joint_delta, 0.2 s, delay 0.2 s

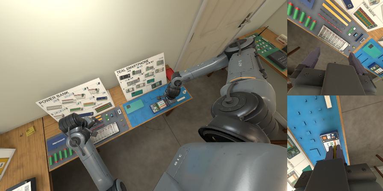R joints 30 81 -80 117 -46 -28 -127, 233 -398 98, 0 0 -100, -88 48 0, 12. L joints 17 -7 -16 94 -6 -112 23, 495 87 221, 0 0 -100, 0 -100 0, 94. Torso joints 594. Base. Head -52 66. Camera 197 -47 902, 25 -32 -91, -79 -62 0

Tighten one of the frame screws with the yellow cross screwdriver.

R492512490505521499342496 B500500500
